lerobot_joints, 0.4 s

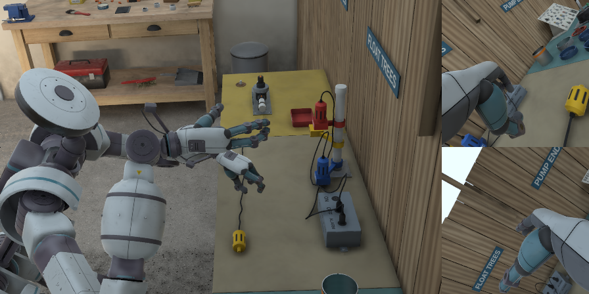R joints 103 62 -20 133 47 -74 139, 667 -255 582, 70 72 3, 72 -69 -6, 119, tips 21 -14 152, 30 130 154, 6 130 155. L joints 80 36 -38 128 39 -70 16, 714 22 146, 45 -17 -88, -62 65 -44, 33, tips 23 -21 138, 24 -96 140, 9 -54 93. Torso joints 300. Base. Camera 598 -1403 1211, 1 85 -53, 100 -6 -7
{"right_j1.pos": 103.1, "right_j2.pos": 62.1, "right_j3.pos": -20.2, "right_j4.pos": 132.5, "right_j5.pos": 47.2, "right_j6.pos": -73.9, "right_j7.pos": 138.9, "right_grip.pos": 100, "right_thumb_x.pos": 21.3, "right_thumb_y.pos": -13.6, "right_thumb_z.pos": 151.9, "right_index_x.pos": 30.0, "right_index_y.pos": 129.6, "right_index_z.pos": 153.6, "right_middle_x.pos": 5.7, "right_middle_y.pos": 130.2, "right_middle_z.pos": 154.5, "left_j1.pos": 79.7, "left_j2.pos": 36.3, "left_j3.pos": -37.5, "left_j4.pos": 128.4, "left_j5.pos": 39.1, "left_j6.pos": -69.6, "left_j7.pos": 16.4, "left_grip.pos": 28, "left_thumb_x.pos": 23.2, "left_thumb_y.pos": -21.2, "left_thumb_z.pos": 138.3, "left_index_x.pos": 23.6, "left_index_y.pos": -95.6, "left_index_z.pos": 140.3, "left_middle_x.pos": 8.6, "left_middle_y.pos": -53.9, "left_middle_z.pos": 92.5, "t1.pos": 300.1, "forward.pos": 0.0, "left.pos": 0.0, "turn_left.pos": 0.0}

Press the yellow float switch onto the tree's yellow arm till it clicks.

{"right_j1.pos": 103.1, "right_j2.pos": 62.1, "right_j3.pos": -20.2, "right_j4.pos": 132.6, "right_j5.pos": 47.2, "right_j6.pos": -73.9, "right_j7.pos": 138.9, "right_grip.pos": 100, "right_thumb_x.pos": 21.2, "right_thumb_y.pos": -13.5, "right_thumb_z.pos": 151.9, "right_index_x.pos": 30.0, "right_index_y.pos": 129.5, "right_index_z.pos": 153.6, "right_middle_x.pos": 5.7, "right_middle_y.pos": 130.2, "right_middle_z.pos": 154.5, "left_j1.pos": 77.4, "left_j2.pos": 32.0, "left_j3.pos": -36.8, "left_j4.pos": 129.6, "left_j5.pos": 34.6, "left_j6.pos": -81.2, "left_j7.pos": 31.9, "left_grip.pos": 28, "left_thumb_x.pos": 23.5, "left_thumb_y.pos": -20.7, "left_thumb_z.pos": 138.8, "left_index_x.pos": 23.5, "left_index_y.pos": -96.2, "left_index_z.pos": 140.2, "left_middle_x.pos": 8.6, "left_middle_y.pos": -53.9, "left_middle_z.pos": 92.6, "t1.pos": 300.1, "forward.pos": 0.1, "left.pos": 0.0, "turn_left.pos": 0.0}
